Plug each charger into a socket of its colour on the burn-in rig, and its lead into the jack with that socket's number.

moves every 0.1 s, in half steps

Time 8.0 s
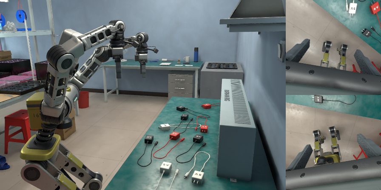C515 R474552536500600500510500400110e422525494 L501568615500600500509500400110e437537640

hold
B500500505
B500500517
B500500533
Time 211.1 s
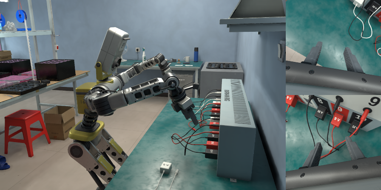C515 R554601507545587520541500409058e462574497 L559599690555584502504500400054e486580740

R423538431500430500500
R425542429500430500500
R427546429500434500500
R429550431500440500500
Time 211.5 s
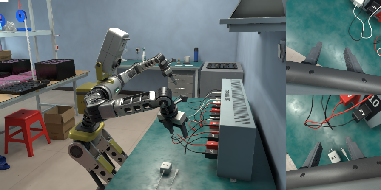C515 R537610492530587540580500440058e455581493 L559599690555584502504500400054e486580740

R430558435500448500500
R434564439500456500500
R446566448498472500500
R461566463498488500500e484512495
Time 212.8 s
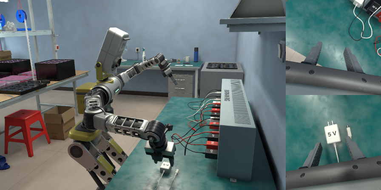C515 R523635480518587547593500464058e451588492 L559599690555584502504500400054e486580740

R507542522
R507536520
R507530518
R504518512
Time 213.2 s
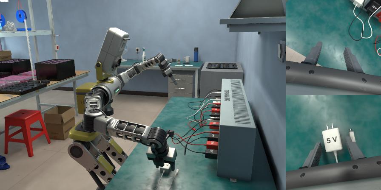C515 R524643484518587547593500464058e450591491 L559599690555584502504500400054e487580740

R502510506500500500460
R500504500500500500460
R500502500500500500460
R500500500500500500490
R500500500500500500490
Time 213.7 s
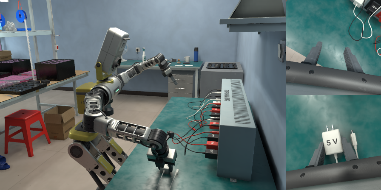C515 R525645485518587547593500464039e450591491 L559599690555584502504500400054e487580740

R500500500500500500490
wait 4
R490478512
R479452529
R470430555
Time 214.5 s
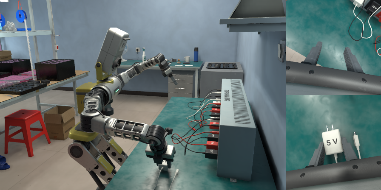C515 R522640488518587546593500464039e446590491 L559599690555584502504500400054e487580740

R465422577
R464420593502504500500
R468424603502512500500
R474430611502524500500
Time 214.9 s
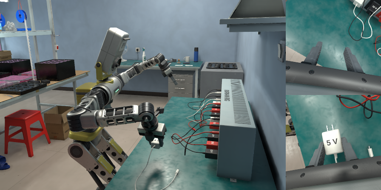C515 R516626504520587545592500461039e433589490 L559599690555584502504500400054e487580740

R478434615502534500500
R484438617502540502500
R490442618502544502500
R497448622502548500500
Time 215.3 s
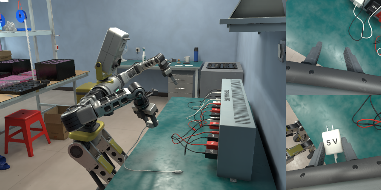C515 R512612529531587538579500438039e430588490 L559599690555584502504500400054e487580740

R503454624502552500500e558468500
R513460623502554500500e592448507
R528468619502556500500e621430523
R552484612502556500500e642420545
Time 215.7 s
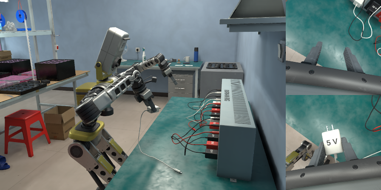C515 R513602556544587524549499413039e449578492 L559599690555584502504500400054e486580740

R576500595502556500500e644424567
R600520560502556500500
R617536524502554500500
R622548493502550500500
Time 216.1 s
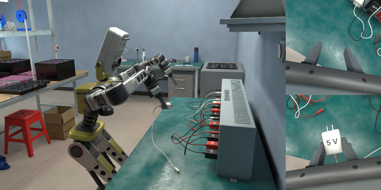C515 R535605573549587502505500400039e477566507 L559599690555584502504500400054e486580740

R621556471502546500500
R618558454500540498500e547522534
R616560446500534498500e541524532
R612562444500522500500e537532527
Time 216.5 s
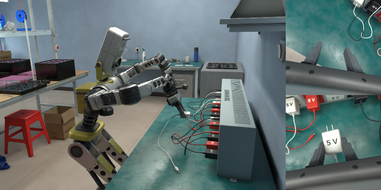C515 R560617566548587488476500403039e489571516 L559599690555584502504500400054e486580740

R606564444500512500500e533538525
R594558448
R580552455
R561542464
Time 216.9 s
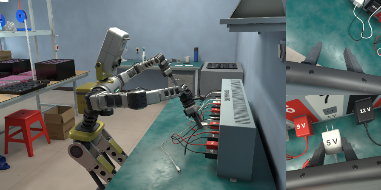C515 R581629556547587485471500404039e496578522 L559599690555584502504500400054e486580740

R543532474
R523518485
R508508492
hold
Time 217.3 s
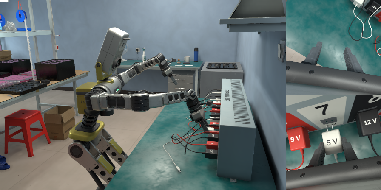C515 R587633553548587485471500404039e498582525 L559599690555584502504500400054e486580740

hold
R506500496
R512500494
R514500495
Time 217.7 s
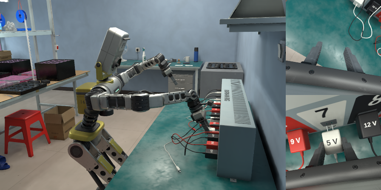C515 R588633553548587485471500404039e499582526 L559599690555584502504500400054e486580740

R514500495
R516500495
R520500493
R524502491
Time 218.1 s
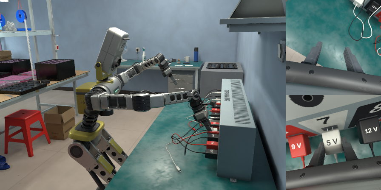C515 R591633552547587485470500404039e500583528 L559599690555584502504500400054e486580740

R524502493
R530502489
R534502489
R530502489
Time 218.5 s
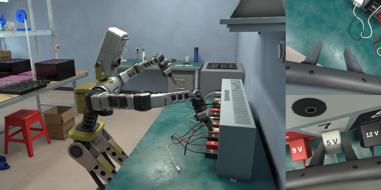C515 R592633551546588486470500405039e502584531 L558599690555584502504500400054e486580740

R528502489
R514502495
R500502498e489488484
R496502500e491490486
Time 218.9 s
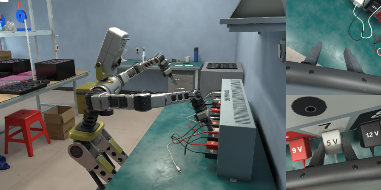C515 R592633551547587485470500404039e501583529 L559599690555584502504500400054e486580740

hold
hold
R498500500500500500515
hold
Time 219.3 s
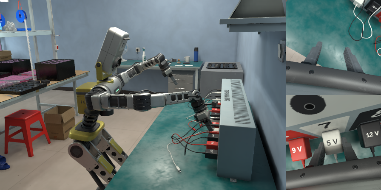C515 R592633551548587485471500404039e501582529 L559599690555584502504500400054e487580740

R498500500
hold
R498496502
R490480506
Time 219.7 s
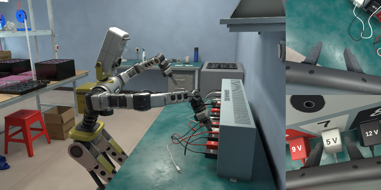C515 R591632552548587485471500404054e500582528 L559599690555584502504500400054e486580740

R480458511500502500500
R467438523500510500500
R459428536500518502480
R458432554500526502500
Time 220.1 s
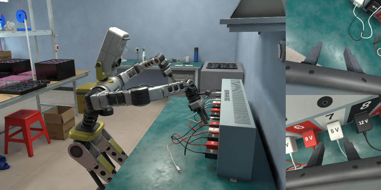C515 R584619558546587481462500408034e499576527 L559599690555584502504500400054e486580740

R459440569500532502500e510454544
R461458581500536502500e518458563
R463478589500538502500
R466502593500538500500
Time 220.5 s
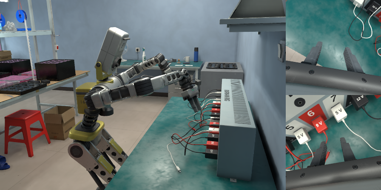C515 R576611576538587469438500421034e502568540 L559599690555584502504500400054e486580740

R468522593502538500500
R473544585502534500500
R479562573500528500500
R488570552500518500500
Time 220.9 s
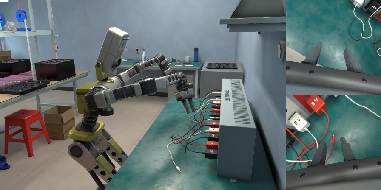C515 R570622593530587461421500438034e508572557 L559599690555584502504500400054e486580740

R495568532502510500500e509530530
R502558512
R504544502
R502524500
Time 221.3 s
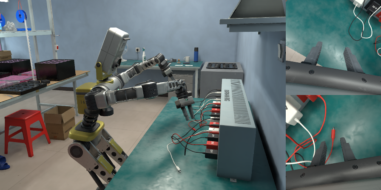C515 R570633596529588461420500440034e509578561 L559599690555584502504500400054e487580740

R500508500
hold
hold
R506516490
R513534484
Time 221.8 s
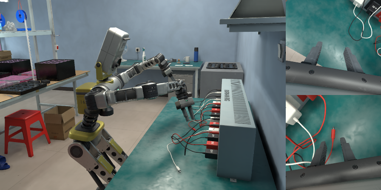C515 R571635595529588461420500440034e509579561 L559599690555584502504500400054e487580740

R515544481
R515542481
R513536484
R510530488
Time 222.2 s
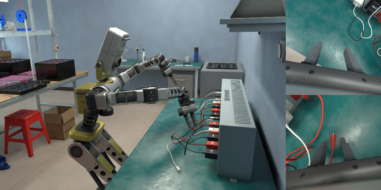C515 R574644591529588461420500440034e510584560 L559599690555584502504500400054e487580740

R506518492
R502510494498500500466
hold
hold
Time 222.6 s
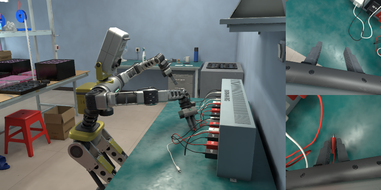C515 R575646590529587461420500440017e510586560 L559599690555584502504500400054e486580740

hold
hold
hold
R490484488
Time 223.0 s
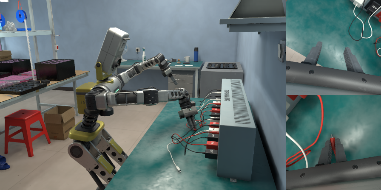C515 R575646590529587461420500440011e510586560 L559599690555584502504500400054e486580740

R481466471500498502500e494470460
R478448455502492500500e486454435
R476440445500484500500
R478434439500476500500
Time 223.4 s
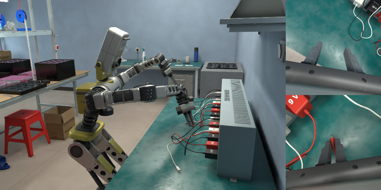C515 R570635580533587464426500433011e507578547 L559599690555584502504500400054e486580740

R484432437500470502500
R494430438500464502500
R504428440500462500500
R516428443500462500500
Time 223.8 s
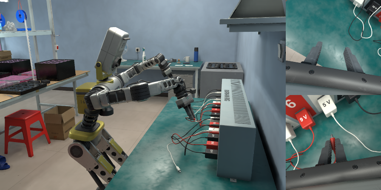C515 R569619566541587474446500416011e498571529 L559599690555584502504500400054e486580740

R530432443500464500500e467478461
R548440450500468500500
R562450454498472500500
R567470463498480500500
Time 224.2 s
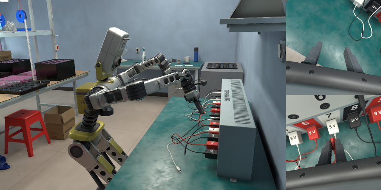C515 R580607555546588484467500406011e495568525 L559599690555584502504500400054e486580740

R567488471500488498500
R557500480500494498500
R542504488
R524504495
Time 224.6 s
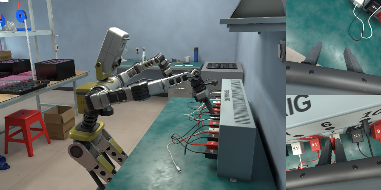C515 R591607551546587486470500404011e499570531 L559599690555584502504500400054e486580740

hold
hold
hold
R506500498
R512500496
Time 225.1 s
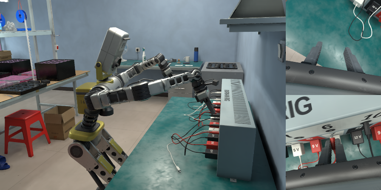C515 R592607551547587486470500405011e500571533 L559599690555584502504500400054e486580740

R514502497
R514500497
R516500497498500500500
R516500495
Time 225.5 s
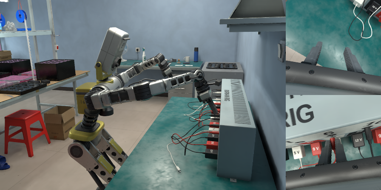C515 R594607551546587486470500404011e502572536 L559599690555584502504500400054e486580740

R518500495
R522500493
R522500493
R524500491
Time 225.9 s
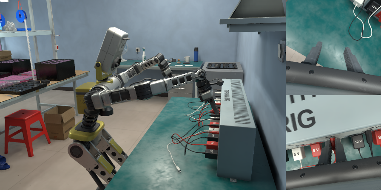C515 R596607550545588485470499405011e504572540 L559599690555584502504500400054e486580740

hold
R522500493
R508500496
R496500500
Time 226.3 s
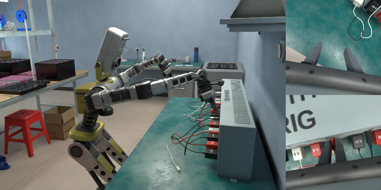C515 R596607550544588485470499405011e504572540 L559599690555584502504500400054e486580740

R494500502e487490473
R494500502
hold
hold
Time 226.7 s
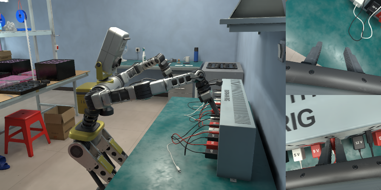C515 R596607550547587485470500405011e502571536 L559599690555584502504500400054e487580740

R494498502502500502515
hold
hold
hold
